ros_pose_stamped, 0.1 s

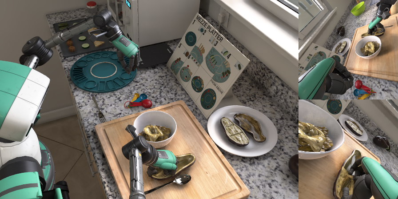R 485 -118 30, -1 0 -100, 100 -2 -1, 22, tips 16 17 107, 18 65 108, 7 43 74, -10 40 66, -21 39 60. L 499 258 210, 1 -1 -100, -65 76 -2, 0, tips 15 -41 124, 21 -51 126, 4 -50 125, -12 -51 122, -28 -53 109. Base. Camera 191 -708 973, 28 68 -67, 92 -38 0
right_pose: {position: {x: 0.4848, y: -0.1183, z: 0.0297}, orientation: {x: -0.714, y: -0.700, z: 0.003, w: 0.004}}
right_gripper: {position: 0.0217}
right_thumb: {thumb_x: 0.0161, thumb_y: 0.0175, thumb_z: 0.1065}
right_index: {index_x: 0.0175, index_y: 0.0652, index_z: 0.1081}
right_middle: {middle_x: 0.0066, middle_y: 0.0432, middle_z: 0.0737}
right_ring: {ring_x: -0.0100, ring_y: 0.0399, ring_z: 0.0658}
right_little: {little_x: -0.0215, little_y: 0.0387, little_z: 0.0595}
left_pose: {position: {x: 0.4990, y: 0.2584, z: 0.2103}, orientation: {x: -0.346, y: 0.938, z: -0.007, w: 0.002}}
left_gripper: {position: 0.0000}
left_thumb: {thumb_x: 0.0148, thumb_y: -0.0412, thumb_z: 0.1242}
left_index: {index_x: 0.0213, index_y: -0.0512, index_z: 0.1256}
left_middle: {middle_x: 0.0042, middle_y: -0.0499, middle_z: 0.1247}
left_ring: {ring_x: -0.0123, ring_y: -0.0510, ring_z: 0.1217}
left_little: {little_x: -0.0279, little_y: -0.0529, little_z: 0.1092}
base: {forward: 0.0000, left: 0.0000, turn_left: 0.000}

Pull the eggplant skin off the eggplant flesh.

right_pose: {position: {x: 0.4853, y: -0.1187, z: 0.0264}, orientation: {x: -0.714, y: -0.700, z: 0.003, w: 0.002}}
right_gripper: {position: 0.0195}
right_thumb: {thumb_x: 0.0167, thumb_y: 0.0176, thumb_z: 0.1065}
right_index: {index_x: 0.0184, index_y: 0.0597, index_z: 0.1082}
right_middle: {middle_x: 0.0066, middle_y: 0.0433, middle_z: 0.0734}
right_ring: {ring_x: -0.0101, ring_y: 0.0399, ring_z: 0.0658}
right_little: {little_x: -0.0211, little_y: 0.0391, little_z: 0.0591}
left_pose: {position: {x: 0.4999, y: 0.2584, z: 0.2100}, orientation: {x: -0.346, y: 0.938, z: -0.007, w: 0.001}}
left_thumb: {thumb_x: 0.0156, thumb_y: -0.0451, thumb_z: 0.1232}
left_index: {index_x: 0.0211, index_y: -0.0474, index_z: 0.1243}
left_middle: {middle_x: 0.0043, middle_y: -0.0485, middle_z: 0.1241}
left_ring: {ring_x: -0.0123, ring_y: -0.0512, ring_z: 0.1217}
left_little: {little_x: -0.0278, little_y: -0.0537, little_z: 0.1092}
